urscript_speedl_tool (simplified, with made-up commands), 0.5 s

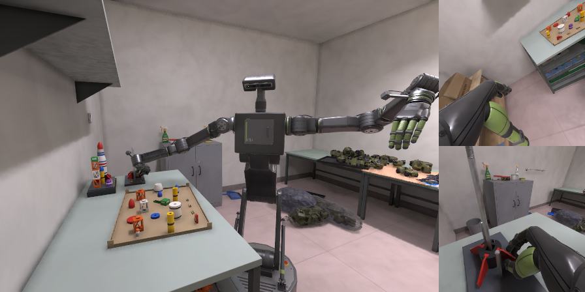R -575 415 1389, -49 80 34, 45 -10 89, 15, tips 15 32 124, 23 62 126, 6 62 125, -10 40 62, -22 39 56. L 599 94 652, -1 100 0, 84 1 54, 96, tips 15 12 123, 21 -106 124, 4 -106 125, -13 -107 122, -28 -104 102. Base. Camera 459, 0 15 99, 100 0 0

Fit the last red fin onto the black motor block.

right: speedl(in_tool([-0.013, -0.019, -0.080, 0.11, 0.02, -0.15]), a=5)
right: rq_move(209)
right: set_thumb([0.000, 0.000, 0.000])
right: set_index([0.000, 0.000, 0.000])
right: set_middle([0.000, 0.002, 0.000])
right: set_ring([0.000, 0.000, 0.004])
right: set_little([0.002, 0.000, 0.002])
left: speedl(in_tool([0.000, -0.001, 0.000, 0.00, 0.00, 0.00]), a=5)
left: rq_move(0)
left: set_thumb([0.000, 0.000, 0.000])
left: set_index([0.000, 0.000, 0.000])
left: set_middle([0.000, 0.000, 0.000])
left: set_ring([0.000, 0.000, 0.000])
left: set_little([0.000, 0.000, 0.000])
set_base([0.000, 0.000, 0.000])
